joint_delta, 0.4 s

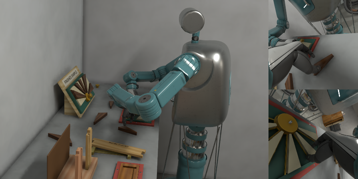R joints 54 12 -64 86 82 -80 -95, 390 47 792, 17 27 -95, -85 53 0, 18, tips 15 23 124, 15 67 125, 7 45 63. L joints 40 63 -50 114 98 -72 -71, 349 234 818, 0 0 -100, 29 96 0, 23, tips 15 -21 124, 16 -73 125, 6 -44 74. Torso joints 271. Base. Camera -125 1620 1529, 29 -90 -34, -94 -33 7

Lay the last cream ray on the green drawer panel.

R502497500493503495501499t500499500i500501500m500500500 L485489492477487513478501t500501500i500500500m500500500 B500500500
